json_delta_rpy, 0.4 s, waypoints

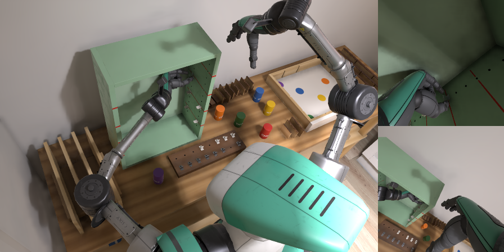R 467 -170 557, 0 0 -100, 100 0 0, 96, tips 15 -12 123, 21 106 124, 4 106 125, -13 107 122, -28 104 102. L 648 -116 304, 4 -99 -17, -100 -5 5, 10, tips 15 -29 125, 16 -64 125, 6 -43 73, -10 -41 65, -22 -40 58. Base. Camera -32 327 1126, 47 -34 -81, -46 -88 10

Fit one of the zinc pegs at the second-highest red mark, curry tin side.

{"right": {"position": {"x": 0.3, "y": 0.5, "z": -0.2}}, "left": {"position": {"x": -7.0, "y": 38.6, "z": -1.3}, "rotation": {"roll": 0.1, "pitch": -0.3, "yaw": 0.0}, "thumb": {"thumb_x": -0.8, "thumb_y": -0.7, "thumb_z": 0.0}, "index": {"index_x": -0.9, "index_y": -1.5, "index_z": 0.2}, "middle": {"middle_x": -0.2, "middle_y": -0.1, "middle_z": 0.4}, "ring": {"ring_x": 0.0, "ring_y": 1.0, "ring_z": 1.0}, "little": {"little_x": 0.1, "little_y": 0.8, "little_z": 0.5}}, "base": {"forward": 0.4, "left": 0.1, "turn_left": 0.0}}
